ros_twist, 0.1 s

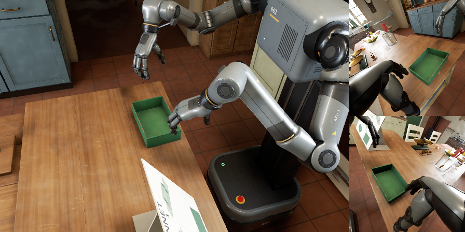R 537 -155 159, -28 8 -96, 81 55 -19, 84, tips 17 -4 124, 28 97 125, 6 97 125, -17 97 121. L 493 164 163, -16 -16 -97, -95 29 11, 84, tips 16 4 124, 28 -97 125, 6 -97 125, -17 -98 121. Base. Camera 733 749 799, -22 -68 -70, -96 27 3

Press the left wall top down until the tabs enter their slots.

right_twist: {linear: {x: -0.011, y: 0.001, z: 0.001}, angular: {x: 0.00, y: 0.00, z: 0.00}}
right_gripper: {position: 0.084}
right_thumb: {thumb_x: 0.000, thumb_y: 0.000, thumb_z: 0.000}
right_index: {index_x: 0.000, index_y: 0.000, index_z: 0.000}
right_middle: {middle_x: 0.000, middle_y: 0.000, middle_z: 0.000}
right_ring: {ring_x: 0.000, ring_y: 0.000, ring_z: 0.000}
left_twist: {linear: {x: 0.000, y: 0.000, z: 0.000}, angular: {x: 0.00, y: 0.00, z: 0.00}}
left_gripper: {position: 0.084}
left_thumb: {thumb_x: 0.000, thumb_y: 0.000, thumb_z: 0.000}
left_index: {index_x: 0.000, index_y: 0.000, index_z: 0.000}
left_middle: {middle_x: 0.000, middle_y: 0.000, middle_z: 0.000}
left_ring: {ring_x: 0.000, ring_y: 0.000, ring_z: 0.000}
cmd_vel: {linear: {x: 0.000, y: 0.000}, angular: {z: 0.00}}
